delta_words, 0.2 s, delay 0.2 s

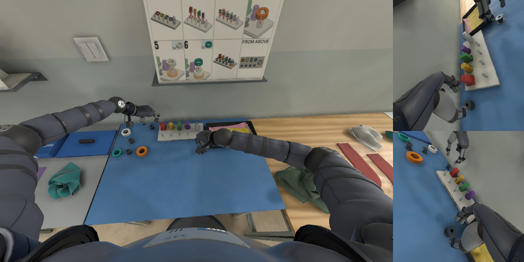R 32 605 366, 0 100 0, -56 0 83, 41, tips 15 19 125, 24 75 126, 6 75 125, -10 40 66, -21 39 60. L -268 577 516, -9 98 17, -88 0 -48, 42, tips 15 -18 124, 23 -75 125, 6 -75 125, -10 -40 66, -21 -39 59. Base. Head 0 52. Camera 658, 0 79 62, 100 0 0

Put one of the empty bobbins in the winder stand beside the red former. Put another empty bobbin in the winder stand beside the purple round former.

R down 22 near 1 tipaway 0t500500500i500500500m500500500r500500500l500500499 L left 13 down 15 away 13 tipaway 2 cw 14 tipleft 1 open 1t500500500i500500500m500500500r500500500l500500499 B500500500 E500500
